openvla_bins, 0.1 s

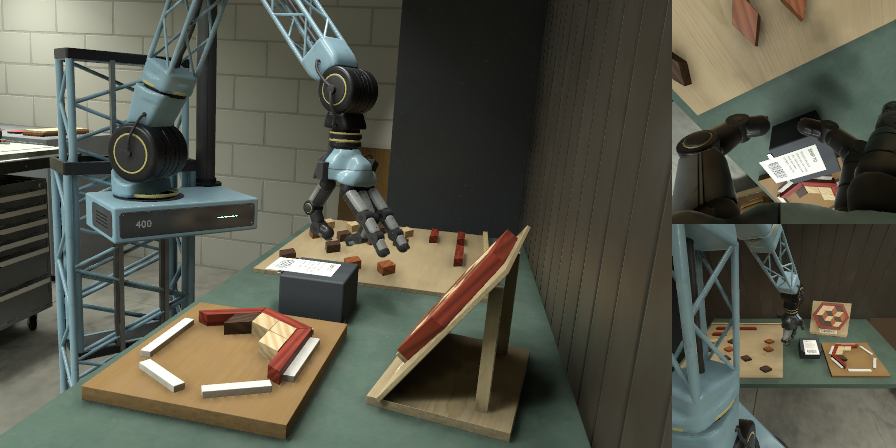R 6 32 1092, -6 98 20, 75 18 -64, 34, tips 0 -30 158, 30 124 157, 0 28 161, -30 125 157. Base. Camera 361, 6 -98 -21

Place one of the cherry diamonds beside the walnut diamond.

133 127 148 127 136 130 57 128 128 128 128 128 128 128 128 128 128 128 128 128 128 128
